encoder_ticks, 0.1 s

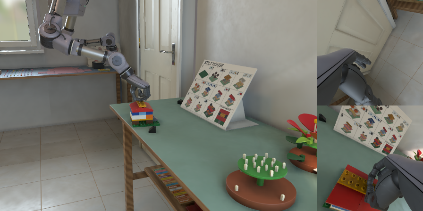R joints -18 42 91 37 -36 7, 385 -520 102, 0 1 -100, 100 -6 0, 0, tips 16 38 108, 21 49 108, 5 44 67, -12 41 59, -27 39 54. L joints -29 11 126 -4 -89 -1, 218 358 152, -47 26 -85, -88 -3 48, 96, tips 15 12 123, 26 -105 124, 5 -106 125, -16 -106 122, -39 -101 104. Torso joints 576. Base. Camera 314 -1789 428, 12 96 -26, 99 -12 0
1842,2523,3088,2471,1636,2133,0,16,38,108,21,49,108,5,44,67,-12,41,59,-27,39,54,1722,2176,3484,2005,1032,2037,96,15,12,123,26,-105,124,5,-106,125,-16,-106,122,-39,-101,104,576,0,0,2048

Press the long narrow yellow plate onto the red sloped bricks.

1849,2510,3072,2470,1641,2116,0,16,40,108,21,47,108,5,44,67,-12,41,60,-27,39,55,1722,2178,3484,2007,1032,2038,96,15,12,123,26,-105,124,5,-106,125,-16,-106,122,-40,-102,103,576,0,0,2048
